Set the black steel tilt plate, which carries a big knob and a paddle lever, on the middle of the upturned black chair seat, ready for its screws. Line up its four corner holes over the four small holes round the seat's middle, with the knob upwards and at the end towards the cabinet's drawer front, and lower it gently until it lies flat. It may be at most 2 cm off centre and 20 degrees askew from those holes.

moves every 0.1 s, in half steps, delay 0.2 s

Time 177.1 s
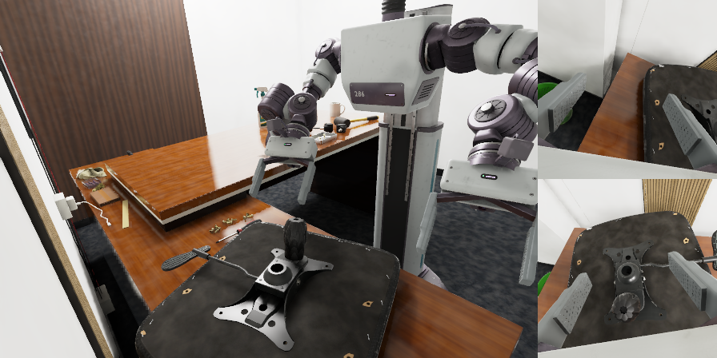C522 R497568389465562430410500545104e506562484 L559567327450560438422500562104e659519369

hold
hold
R499496508
R497498507
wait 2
R500496504
hold
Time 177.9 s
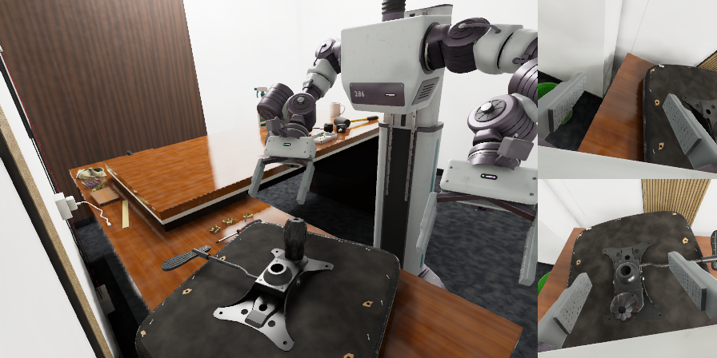C522 R496569389465562430410500545104e506562484 L559567327450560438422500562104e659519369

hold
R502496505
hold
hold
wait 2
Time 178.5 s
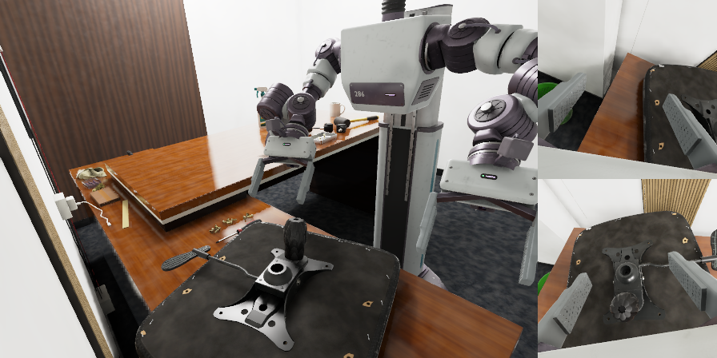C522 R496568389465562430410500544104e506562484 L559567327450560438422500562104e659519369

hold
hold
hold
hold
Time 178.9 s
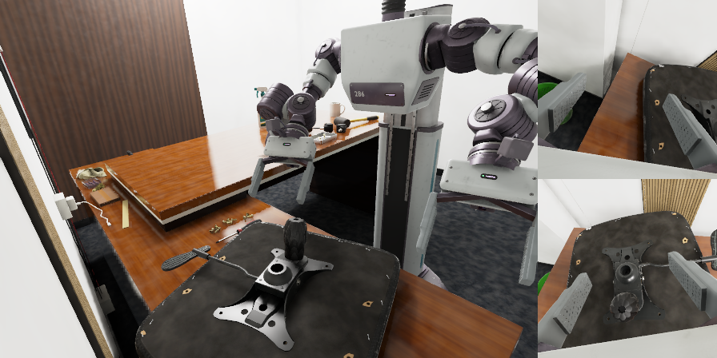C522 R496568389465562430410500545104e506562484 L559567327450560438422500562104e659519369

hold
hold
